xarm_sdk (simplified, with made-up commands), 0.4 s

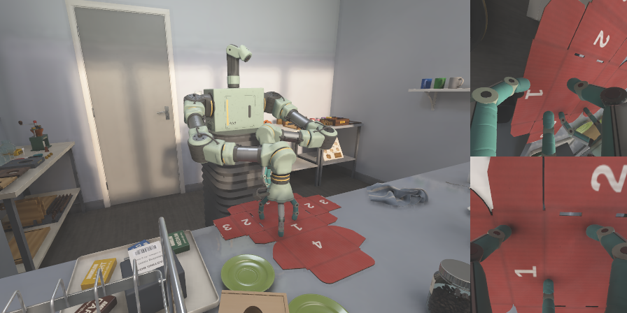R 576 -76 797, 0 0 -100, -88 48 0, 115, tips 0 -65 147, 57 33 147, -56 32 147. L 400 17 840, 44 -8 -89, 60 77 23, 60, tips 0 38 147, 33 -19 146, -33 -19 147. Base. Camera 1175 -491 1238, -88 38 -27, 40 92 -2
right.set_servo_cartesian([576.5, -75.7, 797.1, 179.8, 0.2, -118.5])
right.set_gripper_position(685)
right.move_thumb(0.0, -65.2, 146.9)
right.move_index(57.0, 32.7, 146.7)
right.move_middle(-56.4, 32.2, 146.9)
left.set_servo_cartesian([400.1, 16.5, 840.3, 165.8, 22.9, 136.2])
left.set_gripper_position(359)
left.move_thumb(0.0, 37.8, 146.8)
left.move_index(32.9, -19.2, 146.3)
left.move_middle(-32.9, -19.0, 146.6)
base.move(0.0, 0.0, 0.0)

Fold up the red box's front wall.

right.set_servo_cartesian([575.6, -75.8, 785.7, 179.9, 0.2, -118.6])
right.set_gripper_position(687)
right.move_thumb(0.0, -64.8, 146.6)
right.move_index(57.0, 32.7, 146.9)
right.move_middle(-56.7, 32.3, 146.8)
left.set_servo_cartesian([392.0, 7.9, 825.9, 165.0, 23.7, 135.8])
left.set_gripper_position(360)
left.move_thumb(0.0, 37.9, 146.8)
left.move_index(33.4, -19.4, 146.9)
left.move_middle(-33.1, -19.4, 146.5)
base.move(0.0, -0.1, 0.0)
